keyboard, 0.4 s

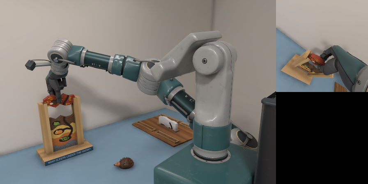R -324 284 934, 7 99 8, -61 -2 79, 10, tips 15 32 124, 24 58 126, 6 57 125, -10 43 56, -22 41 52. Base. Camera 516, -1 27 96, 100 3 0

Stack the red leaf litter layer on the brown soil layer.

> f39 x10
